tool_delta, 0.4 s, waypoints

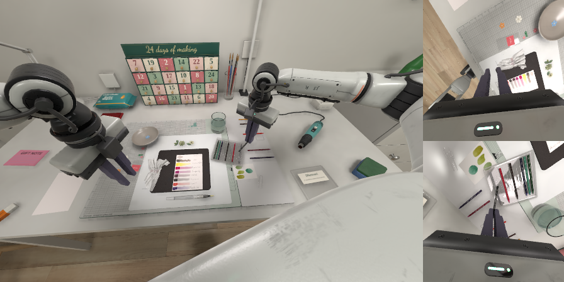R 157 433 391, 4 100 4, -75 0 66, 4. L -237 363 186, 0 100 0, 23 0 97, 20. Base. Head -22 49. Camera 481, 0 75 66, 100 0 0

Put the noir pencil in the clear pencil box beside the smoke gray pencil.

R528511500497498463496 L500500500 B500500500
